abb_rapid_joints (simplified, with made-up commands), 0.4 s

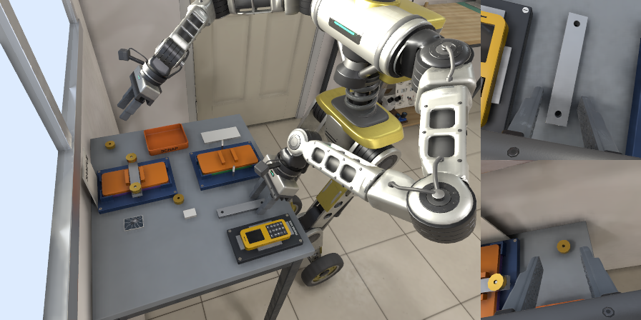R joints 76 39 -89 88 -141 58 66, 634 -201 125, 70 -3 -71, -4 -100 0, 45. L joints 66 50 -103 127 -148 71 84, 379 157 16, 43 -5 -90, -11 -99 0, 42. Torso joints 419. Base. Camera 643 547 650, -32 -62 -72, -91 41 6
T_ROB_R: MoveAbsJ [76.3,39.4,-88.7,87.8,-140.9,57.9,66.0], v10, fine, tool0;
T_ROB_R: g_MoveTo 45.3;
T_ROB_L: MoveAbsJ [66.5,50.2,-103.1,126.9,-148.3,71.0,84.4], v10, fine, tool0;
T_ROB_L: g_MoveTo 42.3;
Set_torso [418.8];
Set_base [0.0,0.0,0.0];

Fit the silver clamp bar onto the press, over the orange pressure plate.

T_ROB_L: g_MoveTo 0.0;
